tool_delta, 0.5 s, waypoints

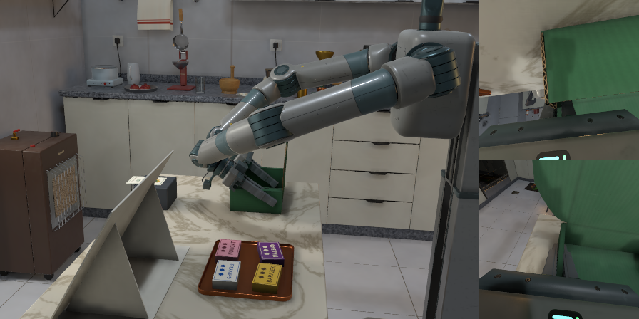R 135 573 1705, 79 60 -10, -12 0 -99, 9. L 113 552 1466, 83 54 -10, 12 0 99, 9. Base. Camera 595, 1 28 96, 100 -2 0

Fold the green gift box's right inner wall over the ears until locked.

R499500508501508499497 L530501520500500500491 B500500500
